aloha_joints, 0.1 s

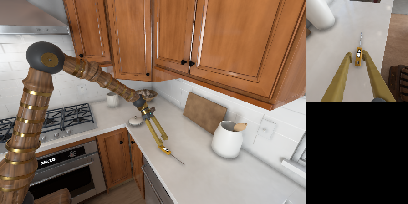R joints -14 21 109 -50 52 111, 833 12 71, 28 -55 -79, -90 -44 -1, 43. Camera 407 -644 723, 43 80 -42, 88 -48 -1
[-0.252, 0.375, 1.911, -0.868, 0.905, 1.944, 0.31]

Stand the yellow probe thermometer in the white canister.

[-0.250, 0.413, 1.853, -0.818, 1.009, 2.015, 0.41]
